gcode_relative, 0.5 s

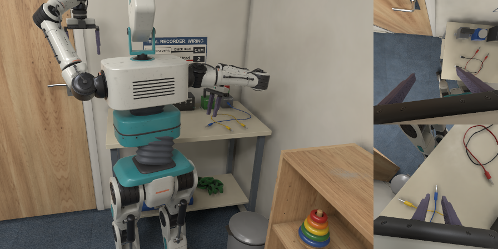R 254 -456 75, -8 24 -97, 96 30 0, 36. L 484 175 421, 0 0 -100, 0 -100 0, 128. Base. Camera -1088 358 701, 82 -40 -41, -43 -90 2

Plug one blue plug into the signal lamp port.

T1 G91 G1 X1.5 Y1.7 Z-29.0 A0.0 B0.0 C3.3 S36.4
